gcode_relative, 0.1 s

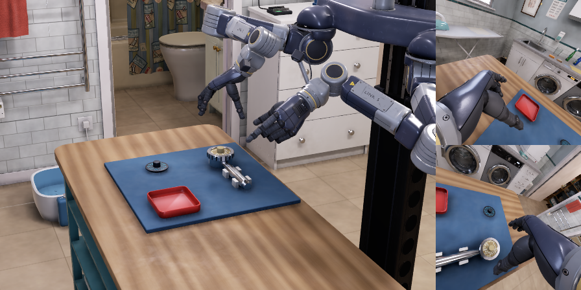R 459 -184 172, 0 0 -100, 60 -80 0, 96, tips 15 -12 123, 21 106 124, 4 106 125, -13 107 122, -28 104 102. L 555 70 223, 54 -61 -57, -75 -66 0, 72, tips 15 12 123, 15 -106 124, 6 -44 74, -10 -40 66, -21 -39 60. Base. Camera 1536 1210 817, -56 -73 -39, -80 61 1

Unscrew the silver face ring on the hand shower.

T1 G91 G1 X-0.1 Y0.0 Z-9.1
T2 G91 G1 X0.1 Y0.0 Z-9.1 A0.0 B0.0 C0.0 S71.7
